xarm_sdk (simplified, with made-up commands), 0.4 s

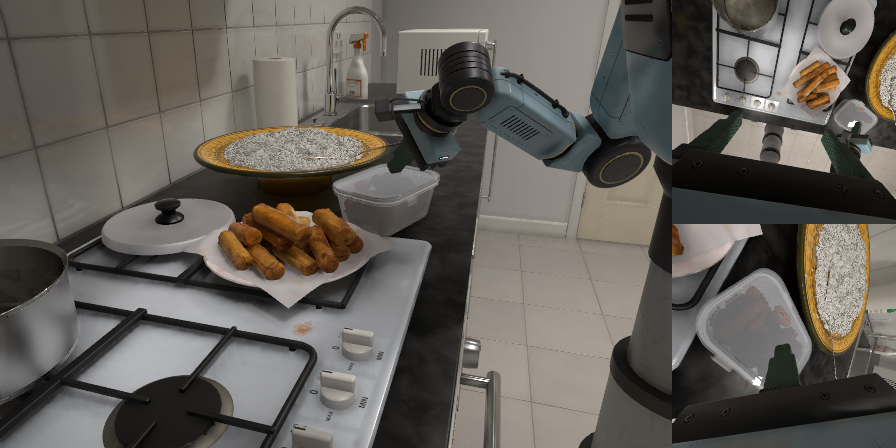R 344 -326 95, 50 -47 -73, 53 -50 69, 0. L 422 14 395, 0 0 -100, 0 -100 0, 110. Camera 203 464 322, 28 -88 -38, -96 -29 -1
right.set_servo_cartesian([343.6, -325.9, 95.4, 136.5, 0.1, 46.8])
right.set_gripper_position(0)
left.set_servo_cartesian([422.0, 14.4, 394.7, -180.0, 0.0, 0.0])
left.set_gripper_position(850)

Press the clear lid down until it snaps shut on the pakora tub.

right.set_servo_cartesian([352.5, -329.1, 72.8, 139.8, 0.0, 46.8])
right.set_gripper_position(4)
left.set_servo_cartesian([421.5, 14.6, 394.4, -180.0, 0.0, 0.0])
